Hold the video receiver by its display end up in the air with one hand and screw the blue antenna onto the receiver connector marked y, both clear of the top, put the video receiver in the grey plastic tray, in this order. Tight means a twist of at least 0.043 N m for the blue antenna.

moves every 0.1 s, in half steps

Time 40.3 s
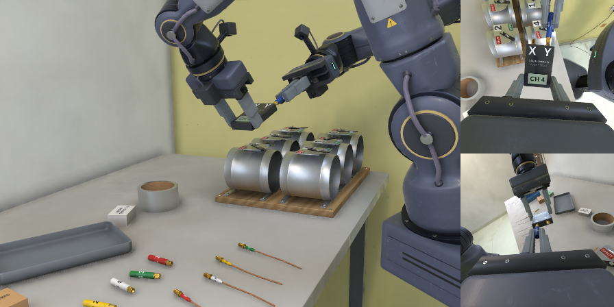C512 R525524484436537433444537574009e635475511 L507535469545580540571494430053e533448403

R504498499459524453500
R504498499485510482500
hold
R504498500500500500500
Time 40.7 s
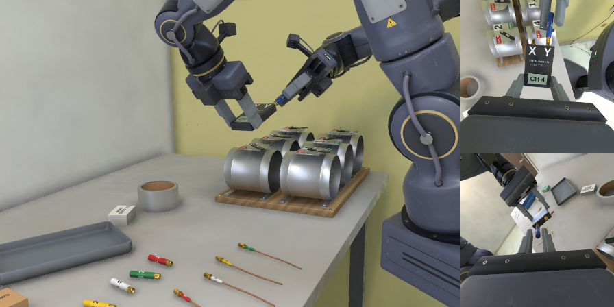C512 R525524484436538433462561570019e634473509 L507535469545580540572494431053e533448403

hold
R502498499503498503500
R502498499528484528500
R501498497554468559500
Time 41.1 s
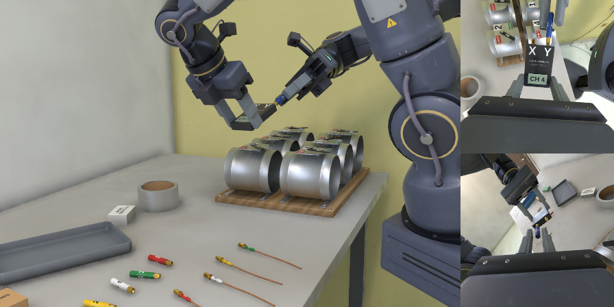C512 R525524484436538433454551572019e635474509 L507535469545580540572494431053e533448403

R502500499566460573500e512530527
R504500499571458576500
R504498499571458576500
R503498497571456576500
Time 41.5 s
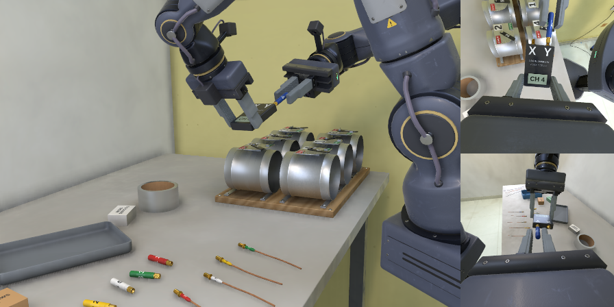C512 R525524484436538433424479561019e637479515 L507535469545580540572494431053e534448403

R502500499569456577500
R502498499569458577500e511542528
R504498499569458577500
R504498499569458577500
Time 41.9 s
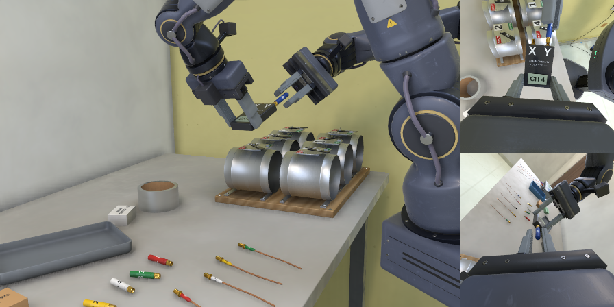C512 R525524484436537432443418509019e640487520 L507535469545580540572494431053e534448403

R502498499569458575500
R502498499571458576500
R503498497569458577500
R503500497569458575500
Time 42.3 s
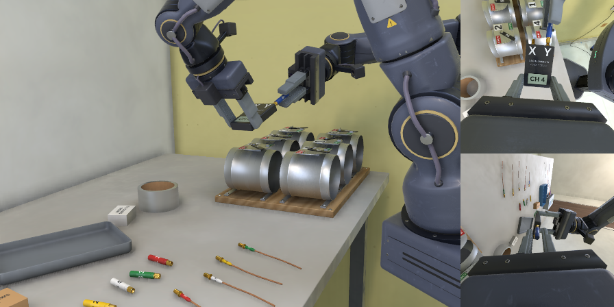C512 R525524484437537432500412453019e641495524 L507535469545580540572494431053e534448403

R504500499571458576500
R504498499569458577500e499552515
R504498499569458577500
R502498499569458577500
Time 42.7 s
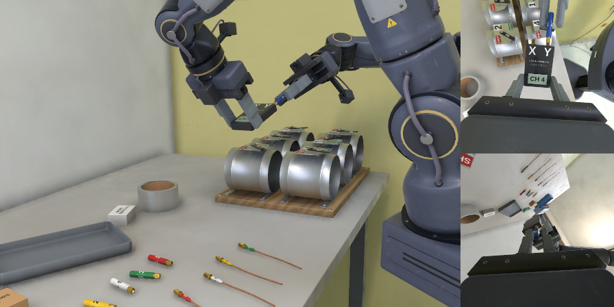C512 R525524484437537432558464427019e641506527 L507535469545580540572494431053e534448403

R501498497569458575500
R502498499571458576500
R502498499569458577500
R504498499569458575500
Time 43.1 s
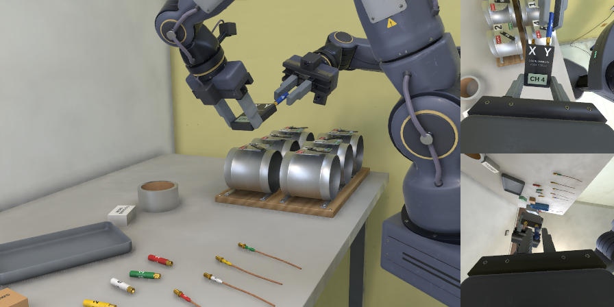C512 R525524484437537432578538450019e639514528 L507535469545580540572494431053e534448403

R504500499569460577500e494546502
R504498499565462572500
R502498499543474546500
R501498497517490517500
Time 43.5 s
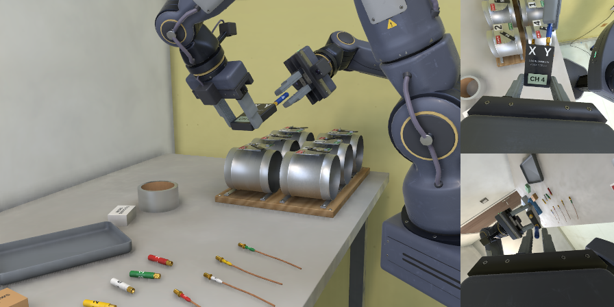C512 R525524484437538432554584497019e638522528 L507535469545580540572494431053e534448403

hold
R504498499
R504498499501498504500
R504498499517488522500
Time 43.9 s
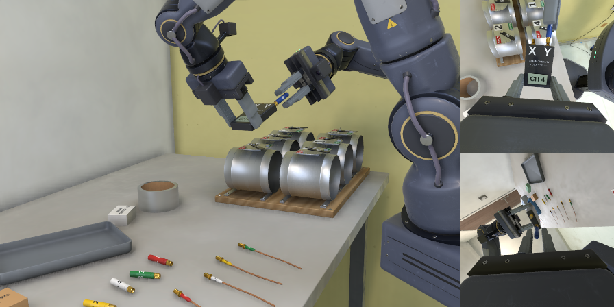C512 R525524484437538432552585499019e638522528 L507535469545580540572494431053e534448403

R502498499536478540500
R502498499546472549500
R504498499546472549500e490532495
R504500499530482534500
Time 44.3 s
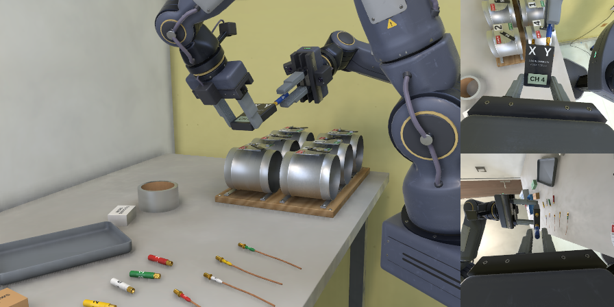C512 R525524484437538432520592534019e636527528 L507535469545580540572494430053e534448403

R504500499511492513500
hold
R502498499500500500481
R502498499
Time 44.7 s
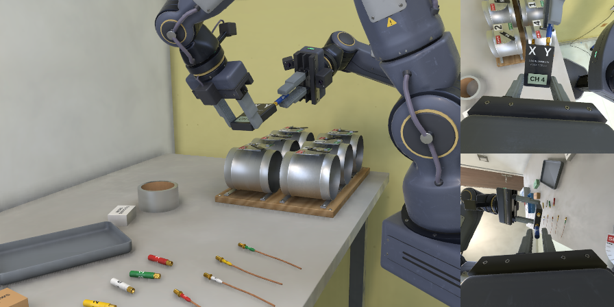C512 R525524484437538432513591539019e635529527 L507535469545580540572494431053e533448403

hold
hold
hold
hold
R504498499497502497500
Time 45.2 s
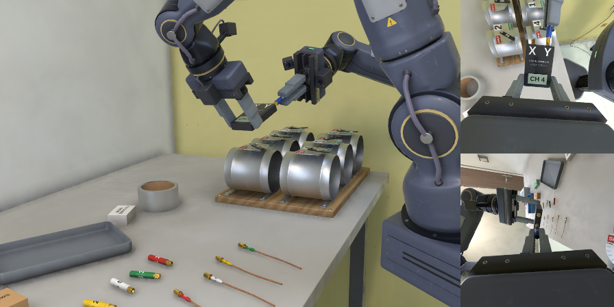C512 R525524484437538432513591539008e635529527 L507535469545580540572494431053e533448403

R504498499474516471500
R504498499448534442500
R502498499435542428500
R502500499431544423500
